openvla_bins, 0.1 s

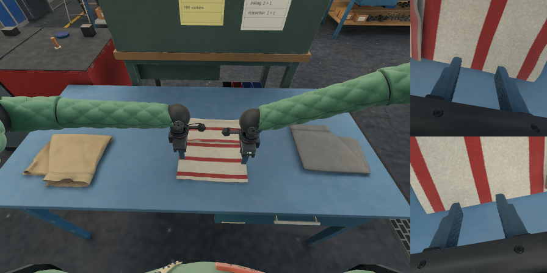R 159 82 797, 0 63 77, 2 -77 63, 45. L -94 64 813, 0 63 77, -1 77 -63, 45. Base. Head 0 50. Camera 1521, 0 -64 -77

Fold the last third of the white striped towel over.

127 141 121 128 128 128 110 127 142 119 128 128 127 111 128 128 128 128 128
